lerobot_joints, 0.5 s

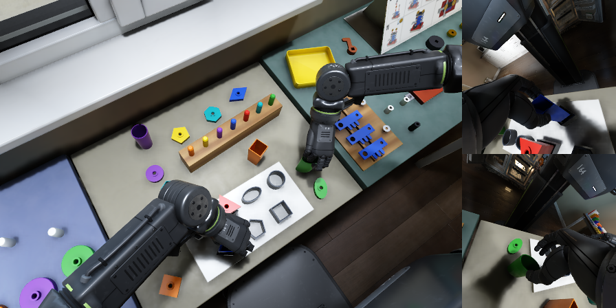R joints 99 50 -116 104 129 -76 -105, 390 -183 867, 0 0 -100, -83 55 0, 38, tips 13 14 104, 20 65 105, 5 64 105, -8 34 55, -18 33 50. L joints 98 48 -111 120 126 -68 -88, 328 120 886, 0 0 -100, 84 55 0, 30, tips 13 -18 104, 20 -61 105, 6 -61 105, -8 -36 47, -18 -35 43. Torso joints 665. Base. Camera 300 172 1535, 29 -24 -93, -54 -84 5
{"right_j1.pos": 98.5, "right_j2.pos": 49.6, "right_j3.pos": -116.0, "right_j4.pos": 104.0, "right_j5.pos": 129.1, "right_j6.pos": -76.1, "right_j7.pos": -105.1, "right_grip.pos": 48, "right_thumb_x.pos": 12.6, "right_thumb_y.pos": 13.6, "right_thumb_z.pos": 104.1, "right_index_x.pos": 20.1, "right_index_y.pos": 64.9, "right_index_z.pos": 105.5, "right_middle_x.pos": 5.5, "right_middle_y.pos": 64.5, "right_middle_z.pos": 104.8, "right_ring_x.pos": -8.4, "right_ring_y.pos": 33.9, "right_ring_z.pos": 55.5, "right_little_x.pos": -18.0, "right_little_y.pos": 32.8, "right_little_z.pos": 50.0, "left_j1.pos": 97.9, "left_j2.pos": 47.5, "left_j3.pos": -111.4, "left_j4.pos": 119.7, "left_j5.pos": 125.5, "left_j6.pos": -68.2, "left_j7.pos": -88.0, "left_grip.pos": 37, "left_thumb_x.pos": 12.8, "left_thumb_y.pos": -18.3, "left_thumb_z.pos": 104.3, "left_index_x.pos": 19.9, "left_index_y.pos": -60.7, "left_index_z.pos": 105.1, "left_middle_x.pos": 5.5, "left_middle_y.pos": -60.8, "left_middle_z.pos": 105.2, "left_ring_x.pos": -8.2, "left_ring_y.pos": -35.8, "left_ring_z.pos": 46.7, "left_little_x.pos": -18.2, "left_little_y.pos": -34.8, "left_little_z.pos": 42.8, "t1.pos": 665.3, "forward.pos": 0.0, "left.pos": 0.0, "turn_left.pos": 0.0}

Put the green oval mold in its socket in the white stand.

{"right_j1.pos": 94.4, "right_j2.pos": 48.1, "right_j3.pos": -116.4, "right_j4.pos": 101.8, "right_j5.pos": 127.0, "right_j6.pos": -73.6, "right_j7.pos": -106.8, "right_grip.pos": 36, "right_thumb_x.pos": 12.6, "right_thumb_y.pos": 18.8, "right_thumb_z.pos": 104.6, "right_index_x.pos": 20.1, "right_index_y.pos": 59.6, "right_index_z.pos": 105.5, "right_middle_x.pos": 5.5, "right_middle_y.pos": 59.9, "right_middle_z.pos": 105.4, "right_ring_x.pos": -8.7, "right_ring_y.pos": 33.9, "right_ring_z.pos": 55.9, "right_little_x.pos": -17.5, "right_little_y.pos": 32.7, "right_little_z.pos": 50.5, "left_j1.pos": 93.4, "left_j2.pos": 46.1, "left_j3.pos": -113.0, "left_j4.pos": 118.1, "left_j5.pos": 121.1, "left_j6.pos": -65.1, "left_j7.pos": -89.4, "left_grip.pos": 18, "left_thumb_x.pos": 14.3, "left_thumb_y.pos": -36.4, "left_thumb_z.pos": 99.3, "left_index_x.pos": 19.1, "left_index_y.pos": -52.5, "left_index_z.pos": 103.2, "left_middle_x.pos": 4.8, "left_middle_y.pos": -52.7, "left_middle_z.pos": 103.0, "left_ring_x.pos": -8.5, "left_ring_y.pos": -35.2, "left_ring_z.pos": 47.2, "left_little_x.pos": -17.9, "left_little_y.pos": -34.8, "left_little_z.pos": 42.8, "t1.pos": 665.4, "forward.pos": 0.0, "left.pos": 0.0, "turn_left.pos": 0.0}
